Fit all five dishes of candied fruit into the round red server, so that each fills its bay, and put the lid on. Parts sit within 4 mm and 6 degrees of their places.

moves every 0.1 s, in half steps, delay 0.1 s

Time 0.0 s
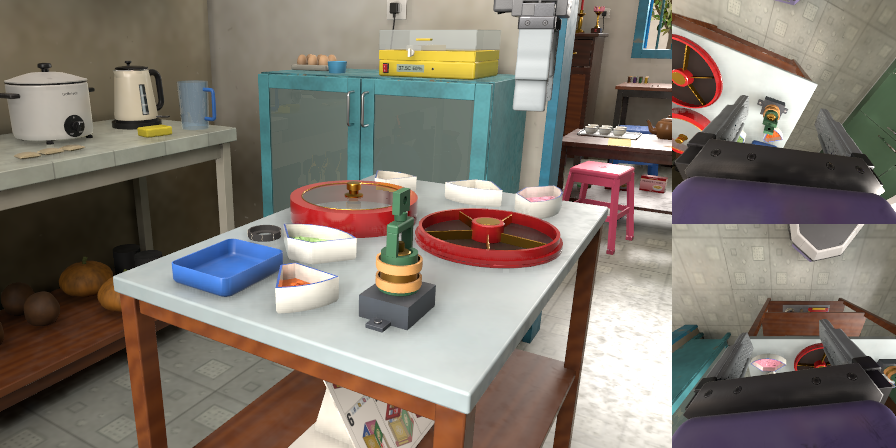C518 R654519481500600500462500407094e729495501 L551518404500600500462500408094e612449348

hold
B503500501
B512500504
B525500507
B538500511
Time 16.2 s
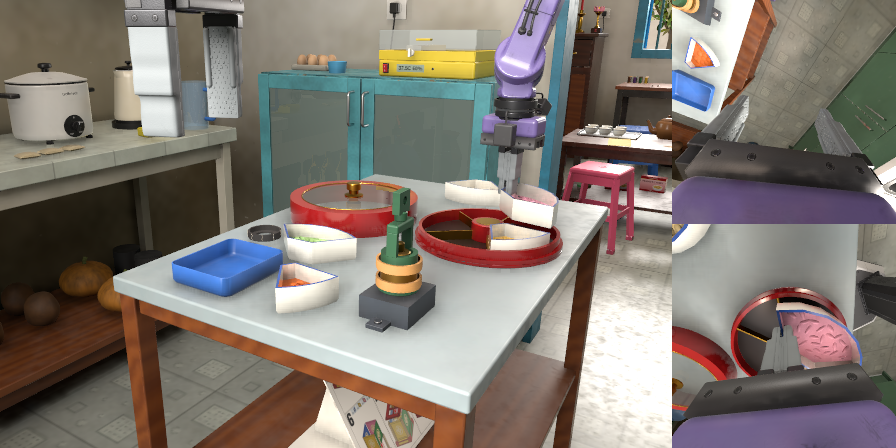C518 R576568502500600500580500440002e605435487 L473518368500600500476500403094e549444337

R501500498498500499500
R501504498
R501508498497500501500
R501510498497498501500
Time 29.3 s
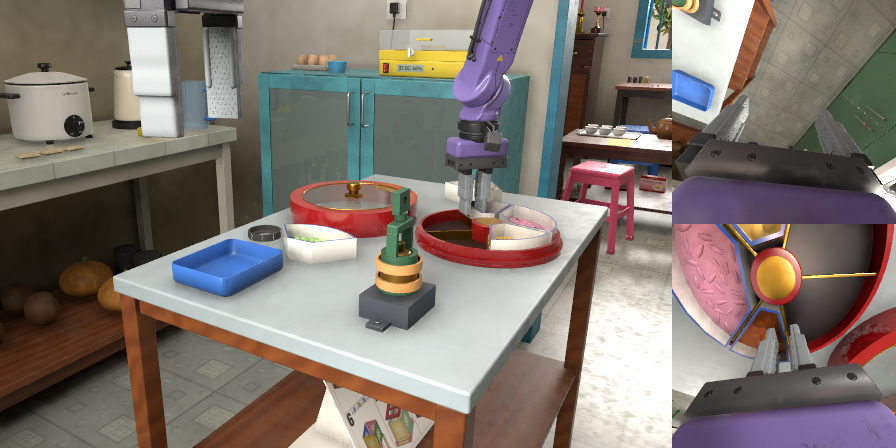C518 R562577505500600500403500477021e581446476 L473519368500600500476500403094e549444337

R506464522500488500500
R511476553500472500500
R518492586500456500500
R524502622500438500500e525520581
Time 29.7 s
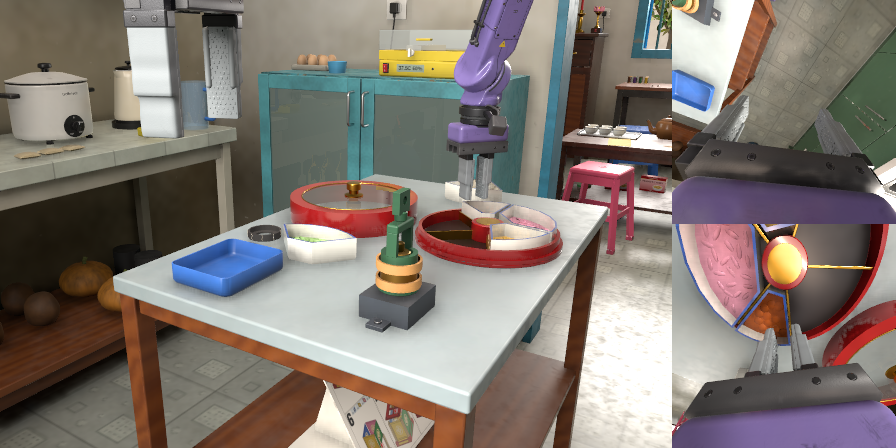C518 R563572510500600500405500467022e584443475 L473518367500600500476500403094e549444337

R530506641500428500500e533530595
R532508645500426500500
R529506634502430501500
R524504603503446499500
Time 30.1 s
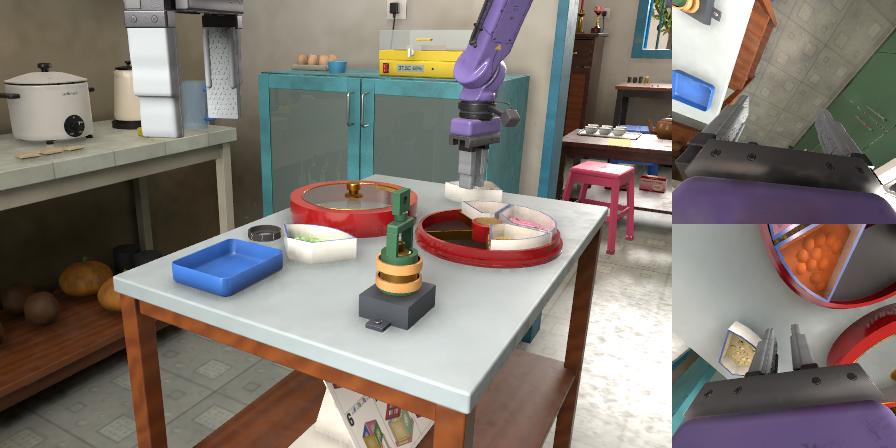C518 R568573534500600499427500432022e589447490 L473519368500600500476500403094e549444337

R515502571503462499500
R508502539
R503500515502492501500
hold
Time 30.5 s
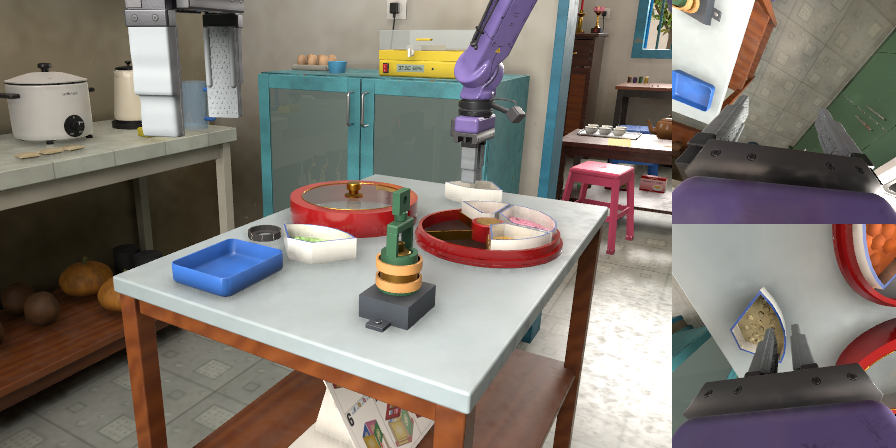C518 R570573546500600500443500418022e594452500 L473518368500600500476500403094e549444337

hold
hold
R497512501
R496524500498500499500
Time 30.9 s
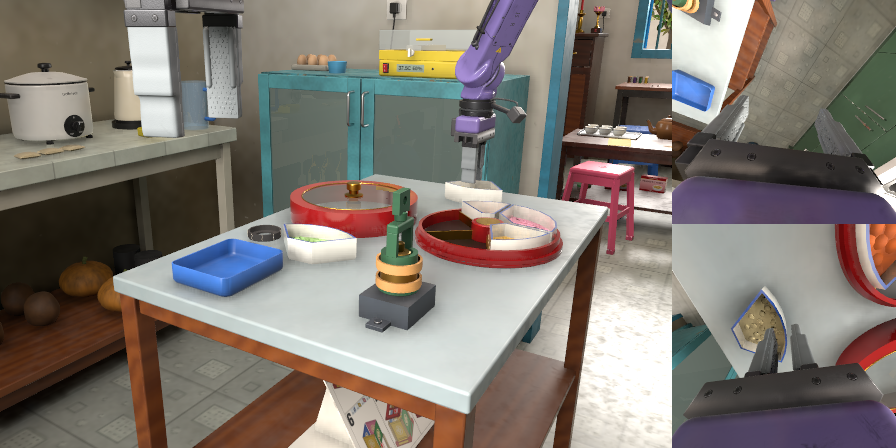C518 R570573546500600501443500417022e595452500 L473518368500600500476500403094e549444337

R496532500
R498532499
R500524500
R500516500502500501478
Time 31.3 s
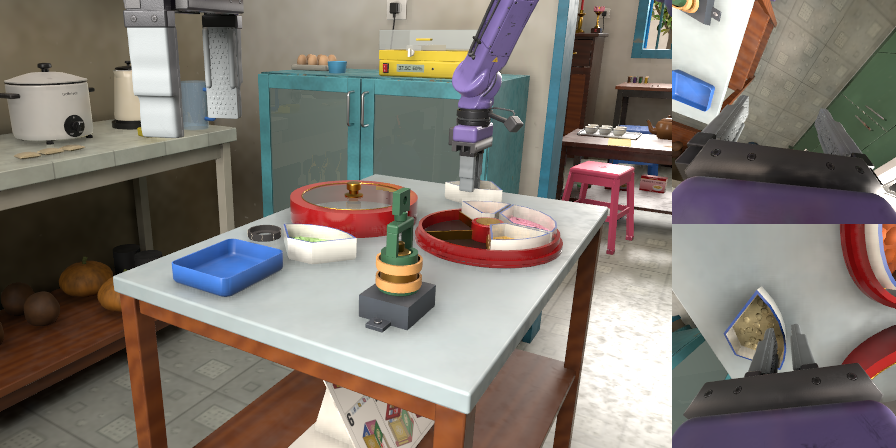C518 R570578546501600500444500417022e593455502 L473519368500600500476500403094e549444337

hold
hold
hold
R499498497
R496488486500502500500
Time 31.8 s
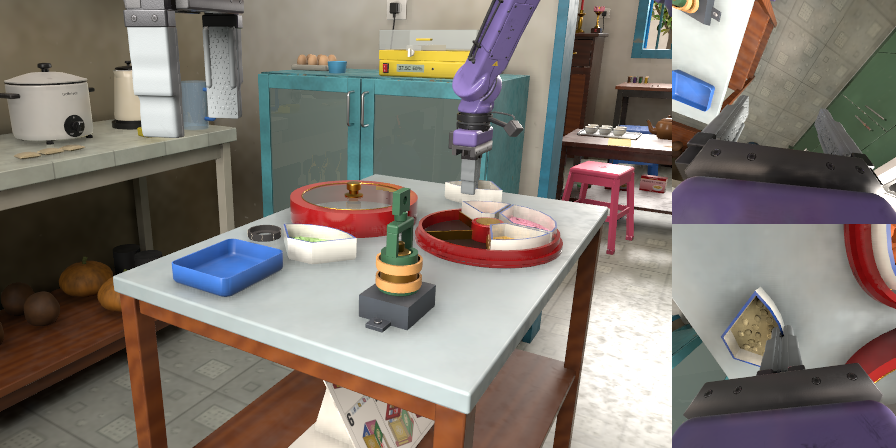C518 R570580546500600500444500417003e593456503 L473518367500600500476500403094e549444337

R492472470
R479446440500506500500
R468428410500508500500
R459434382500512500500
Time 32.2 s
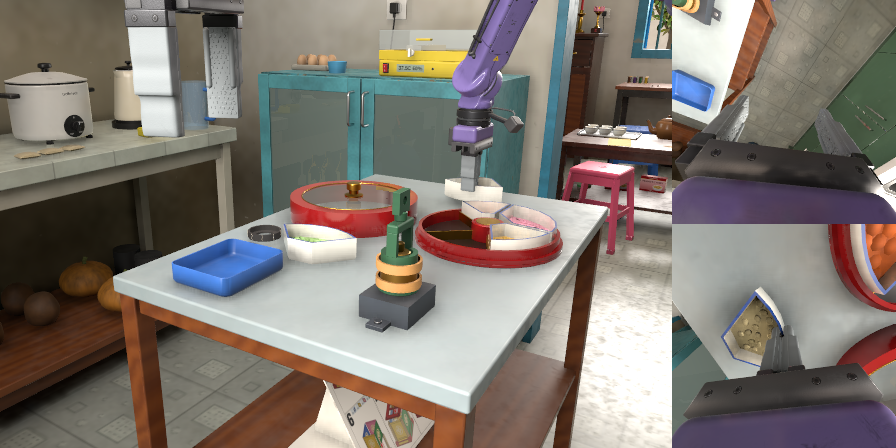C518 R568576542500600500442500418003e593452499 L473518368500600500476500403094e549444337

R456454367498512499500
R454478359498514499500
R452494358498514499500
R451500357500514500500
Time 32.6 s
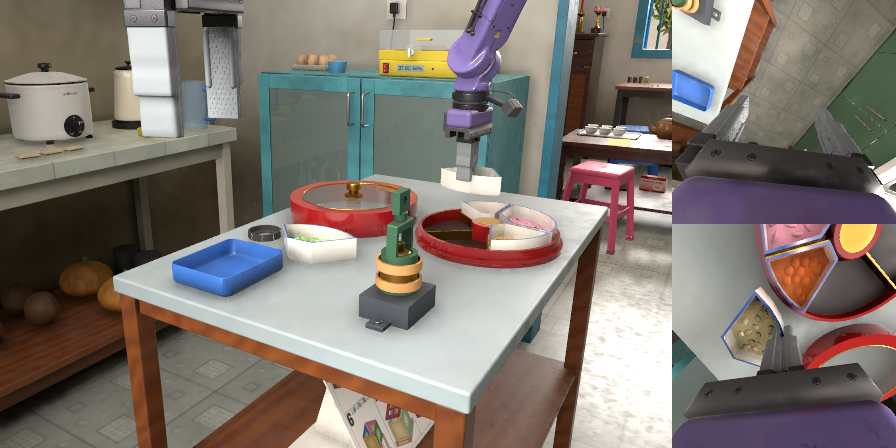C518 R561567520500600500437500423003e590442483 L473518367500600500476500403094e549444337

R451502357500514500500
R450500354500514500500
R451502357497514501500
R453502365497512501500
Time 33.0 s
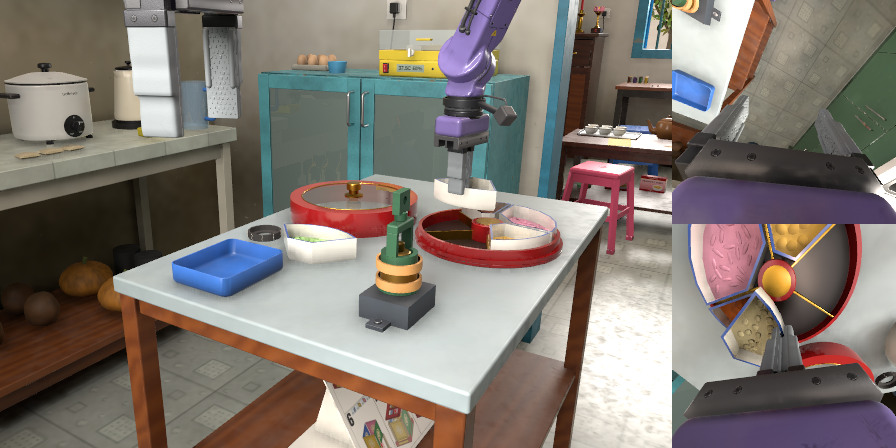C518 R553567496500600501430501428003e585440466 L473518368500600500476500403094e549444337

R458502379497512501500
R469502406
R479500435500506500500
R490500465
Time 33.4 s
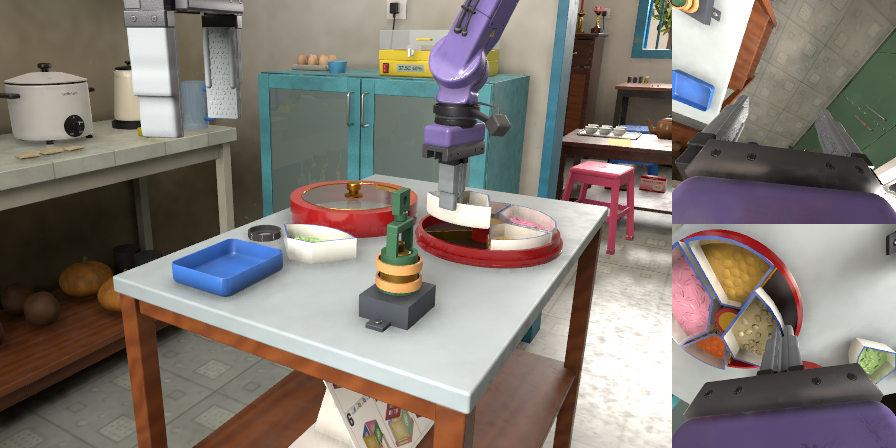C518 R546567475500600500425500434003e583440452 L473519367500600500476500403094e549444337

R495500485
hold
hold
hold
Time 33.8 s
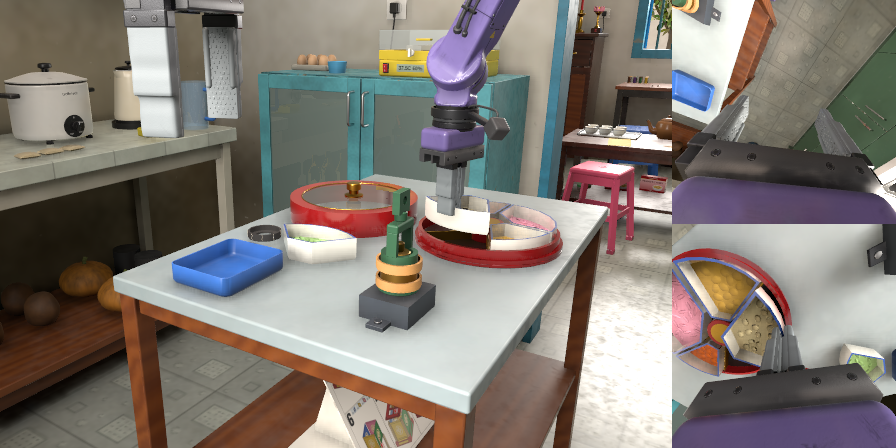C518 R544568471500600500424500434003e582441449 L473518367500600500476500403094e549444337

hold
R502502501
R502508501500502500500
R502512501
R502512501
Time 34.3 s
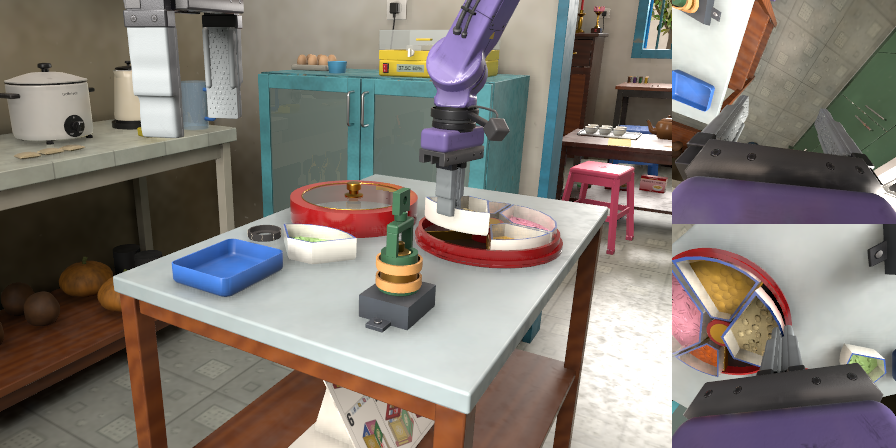C518 R544568471500600500424500435003e582441449 L473518367500600500476500403094e549444337

R500510500
R500510500
R500512500
R502512501
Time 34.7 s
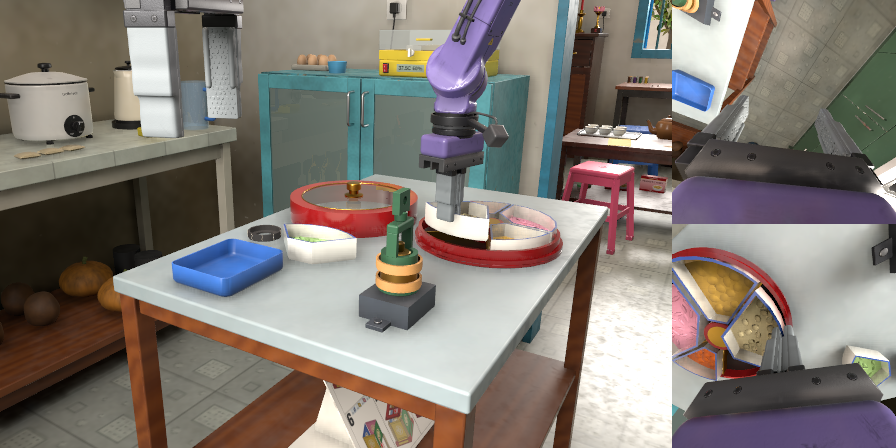C518 R544570471500600500424500435003e581442450 L473518368500600500476500403094e549444337

R500512500
R500512500
R501512498
R501512498
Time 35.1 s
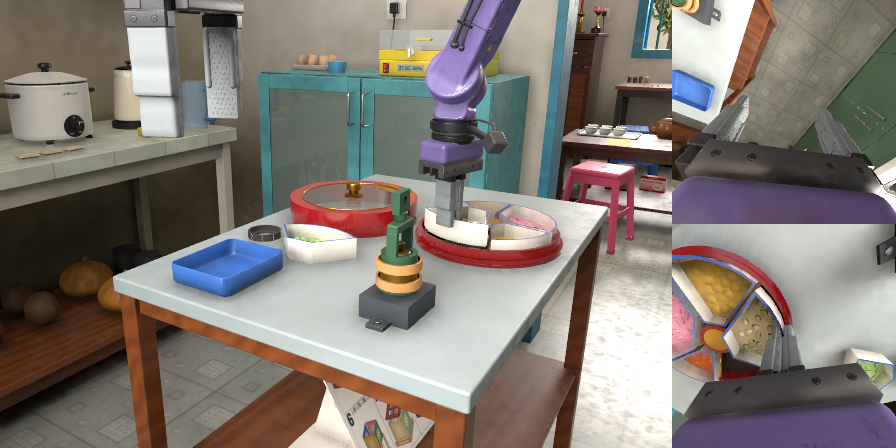C518 R544573471500600500424500435003e579444451 L473518368500600500476500403094e549444337

R500512500
R500512500
R500512500
R500512500
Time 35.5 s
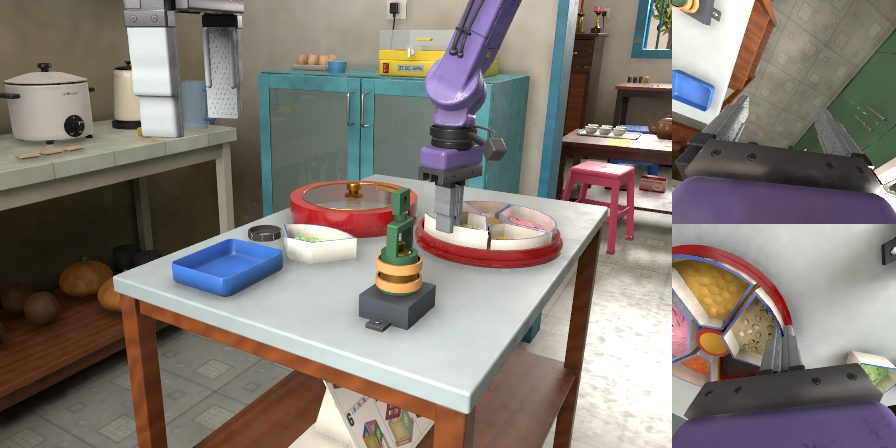C518 R544575471500600500424500435003e578445452 L473518367500600500476500403094e549444337

R500512500
R500510500
R500508500
R502508501
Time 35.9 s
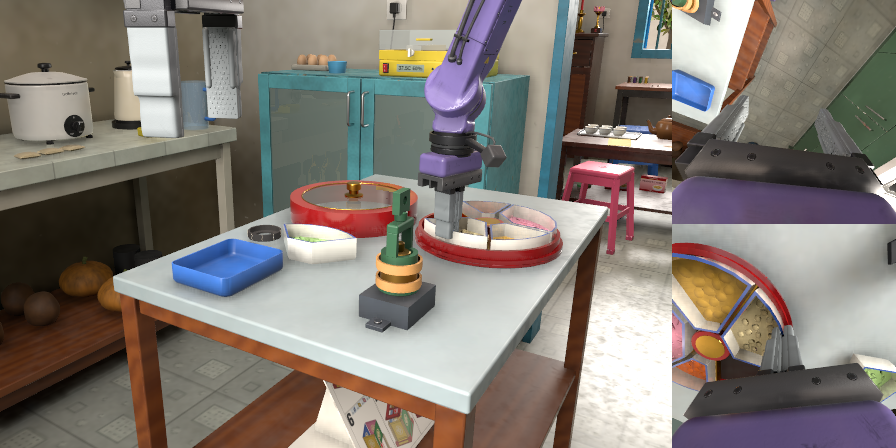C518 R544577471500600500424500435003e576447453 L473518368500600500476500403094e549444337

hold
hold
hold
R500502500500500500515
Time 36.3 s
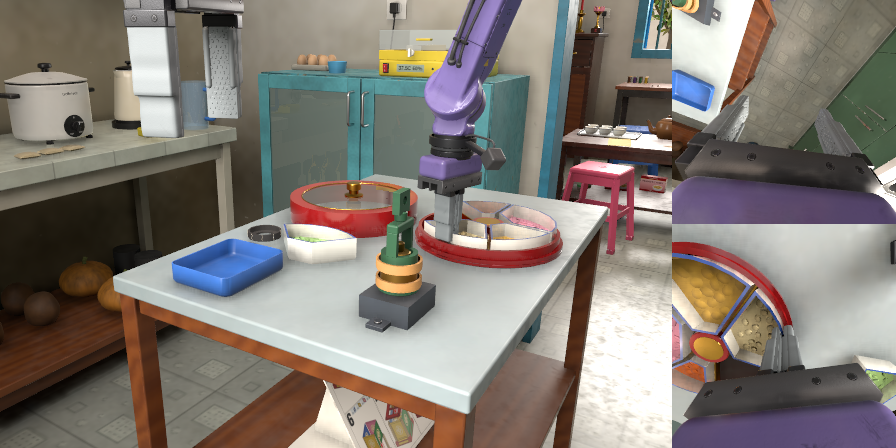C518 R544578471500600500424500435003e576447453 L473518367500600500476500403094e549444337

hold
R500502500
hold
R501498498
R501486498
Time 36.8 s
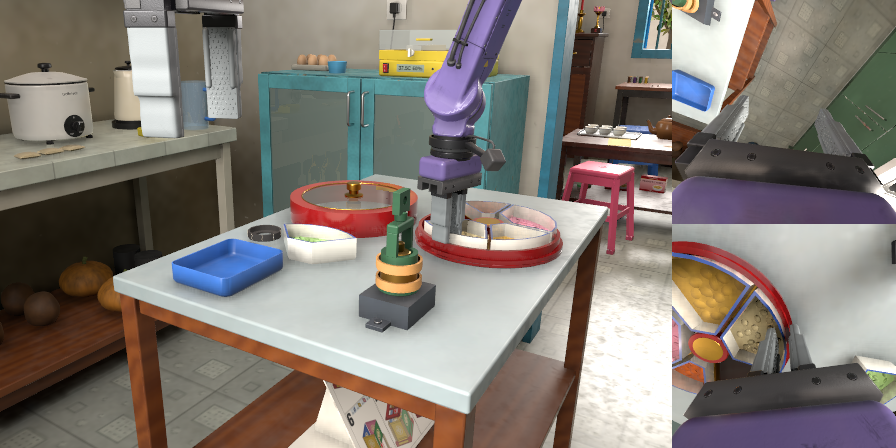C518 R544578471500600500424500435018e576448453 L473519368500600500476500403094e549444337

R500474500500500500503
R495464501500498500500
R484464504500496500500
R460474509500492500500
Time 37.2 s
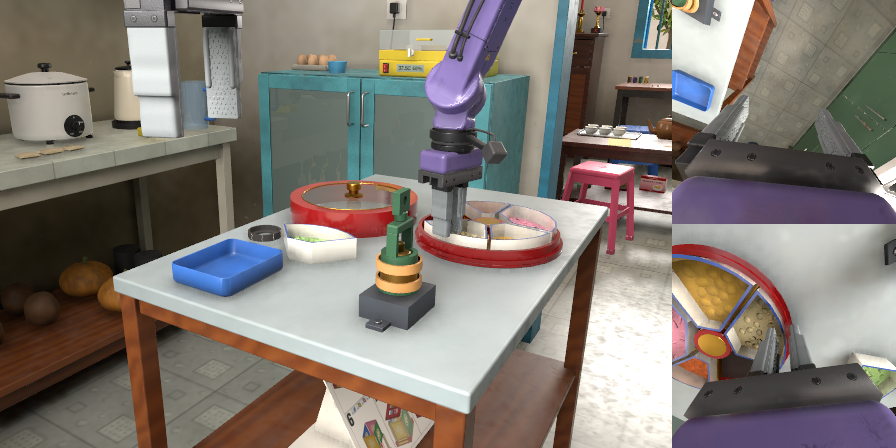C518 R544575471500600500424500435018e578445452 L473518368500600500476500403094e549444337

R431488516500486500500
R398500522500480500500e463538520
R374506527500476500500e453554530
R359506532500474500500
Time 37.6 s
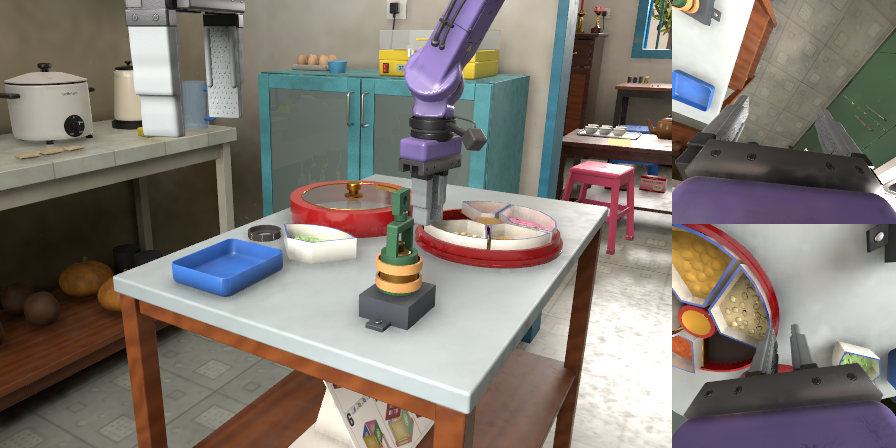C518 R534572473500600500429500430021e576447452 L473518367500600500476500403094e549444337

R358506534500474500500
R367506532500474500500
R381506526500476500500
R408504519501482503500
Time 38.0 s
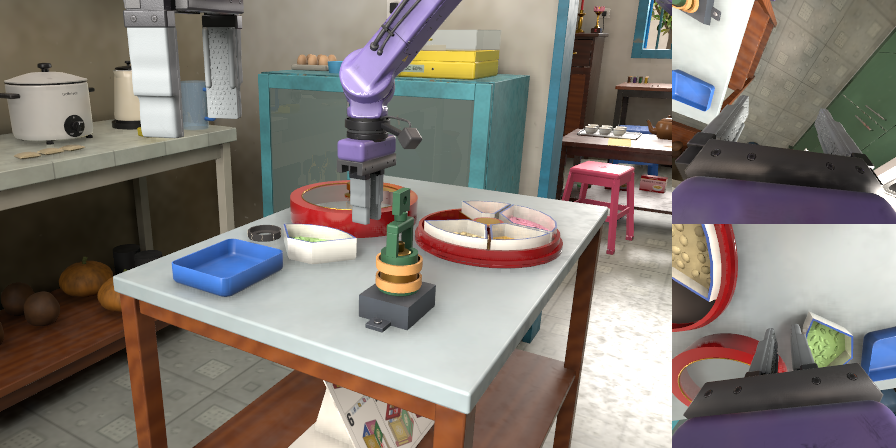C518 R510573478501600500441500419021e567460458 L473519368500600500476500403094e549444337

R436502514501488503500
R468502507
R486500504
hold
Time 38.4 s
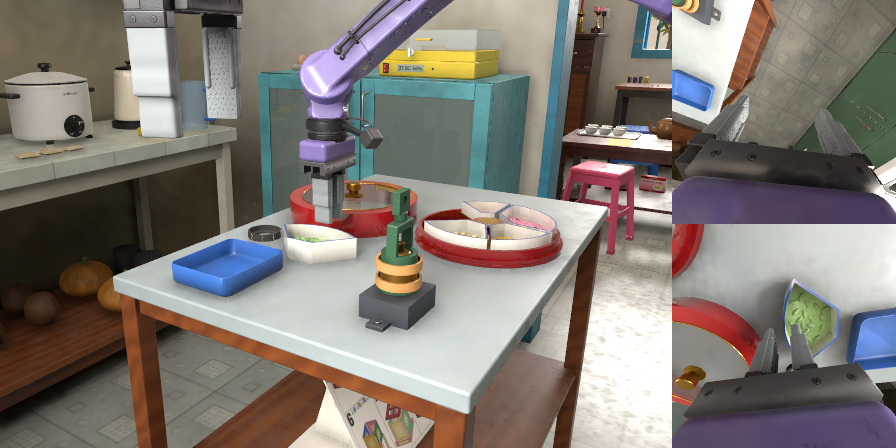C518 R497574481501600500448500415021e563470462 L473519368500600500476500403094e549444337

hold
hold
R500510500
R499522502
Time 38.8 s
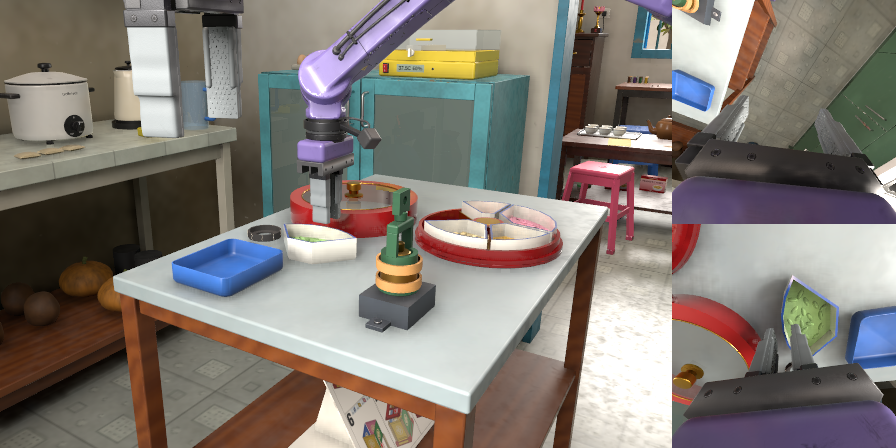C518 R497574481500600500448500414021e563470462 L473518367500600500476500403094e549444337

R499530502
R499532502
R498524499
R500516500500500500478
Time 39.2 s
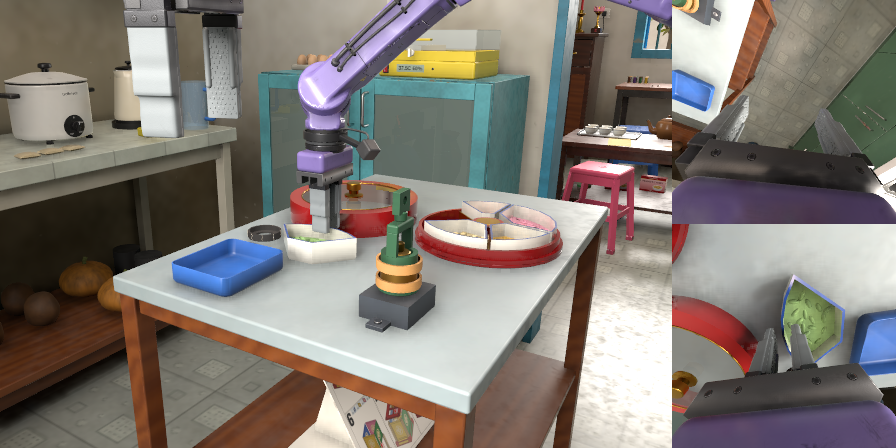C518 R497578481500600500448500414021e562473462 L473519368500600500476500403094e549444337

hold
hold
hold
R502498501499498502500
R513484505499488502500
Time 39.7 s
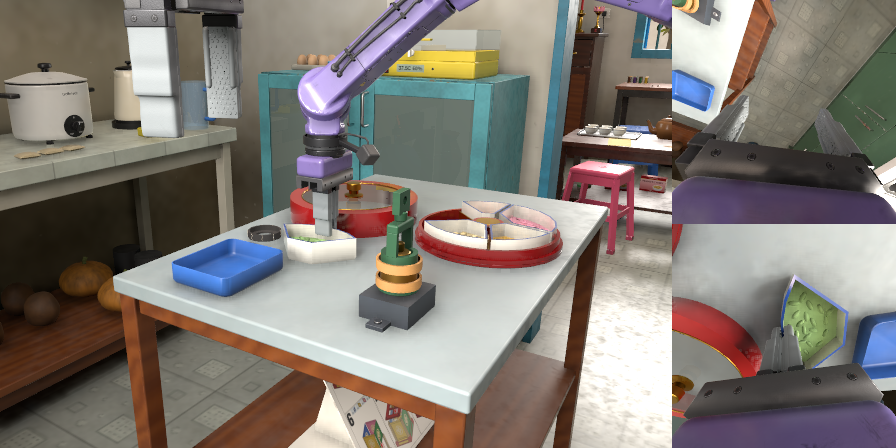C518 R497580481500600500448500414004e561475462 L473518367500600500476500403094e549444337

R530464512500474500500
R558438528500448500500
R586424540500424500500
R609438551500404500500
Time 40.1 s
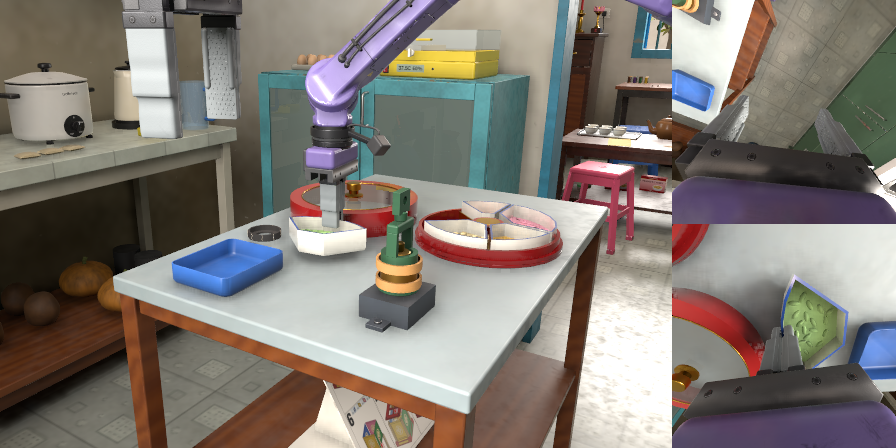C518 R501575483500600500461500408004e564468464 L473519368500600500476500403094e549444337

R621462555500392500500
R626486561500386500500
R625498560498384499500
R621502558499388497500
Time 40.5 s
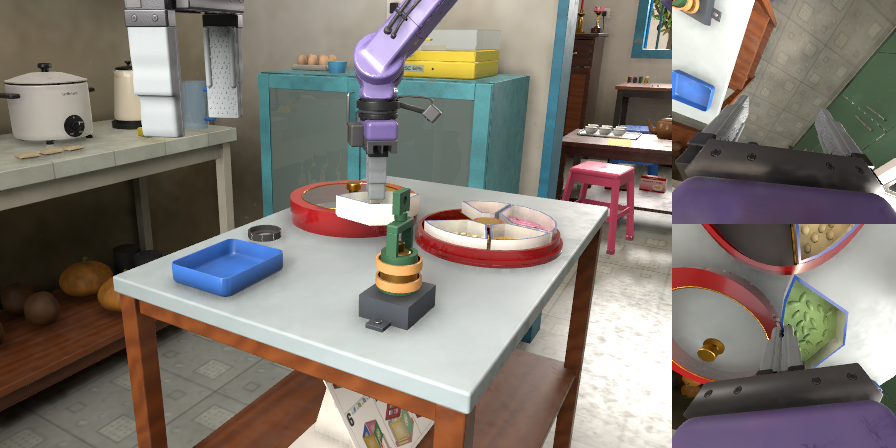C518 R520567493499600500520500402004e576452475 L473518367500600500476500403094e549444337

R614502551501398498500
R588502539500420500500
R563502527500444500500
R531500513500470500500
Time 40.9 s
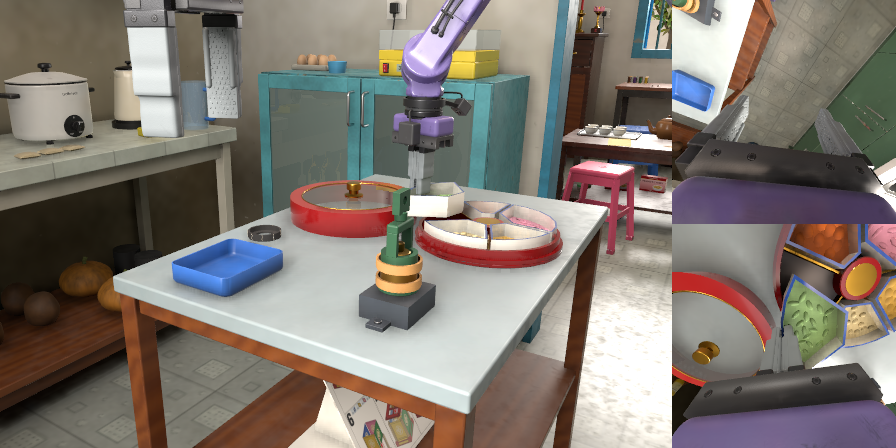C518 R539567502499600500572500431004e589446488 L473518368500600500476500403094e549444337

R515500506
hold
hold
R500498500
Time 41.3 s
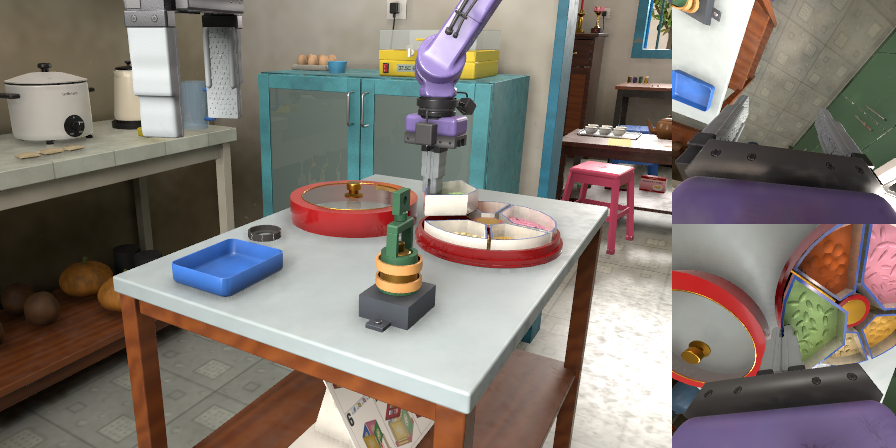C518 R543568504499600500581500441004e592445491 L473519368500600500476500403094e549444337

hold
hold
R500502500499500497500
R500506500499498497500
R500510500
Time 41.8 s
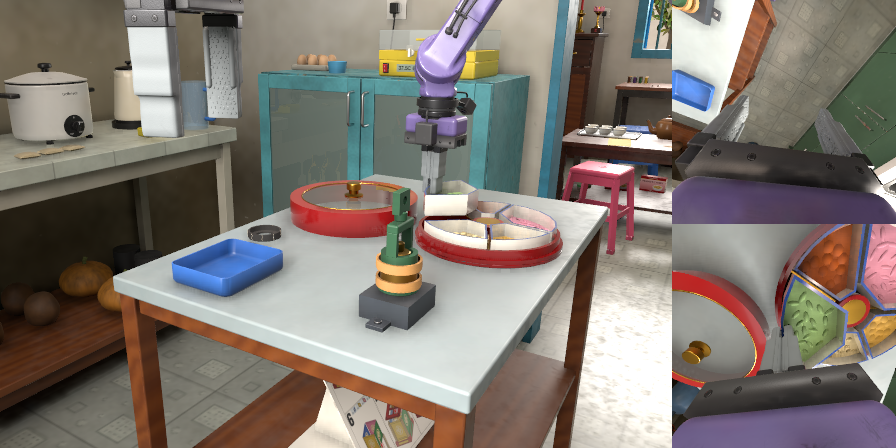C518 R543568504500600500581500441004e592445491 L473518368500600500476500403094e549444337

R500512500
R500512500
R501510498
R501510498
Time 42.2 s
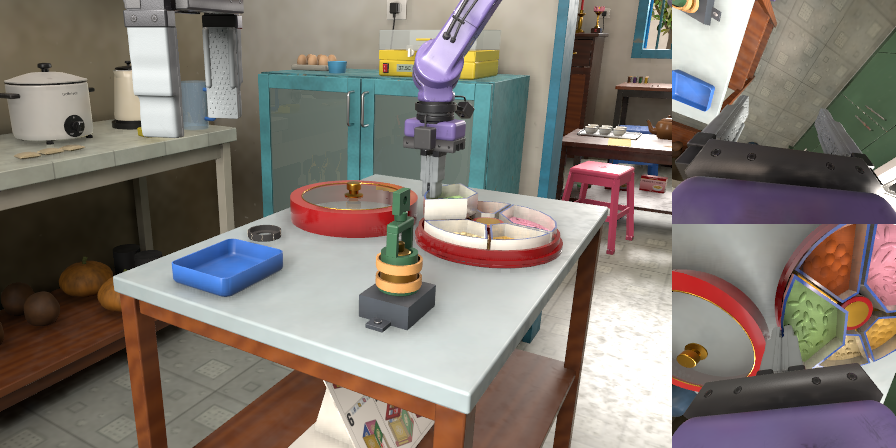C518 R543570504501600500581499442004e590447491 L473518368500600500476500403094e549444337

R501510498
R500512500
R500512500
R500512500
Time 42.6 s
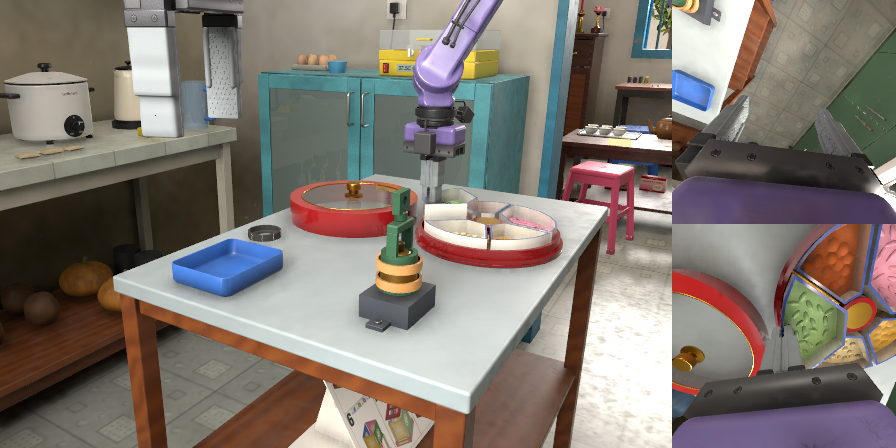C518 R543572504500600500581499442004e589448492 L473518368500600500476500403094e549444337

R500510500
R500510500
R500510500
R502512501
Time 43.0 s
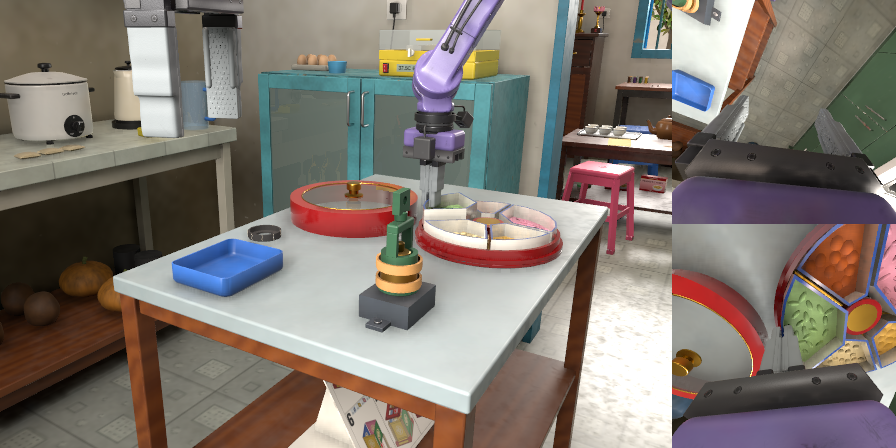C518 R543574504500600500581500442004e588449492 L473518368500600500476500403094e549444337

R502512501
R502512501
R501510498
R501510498
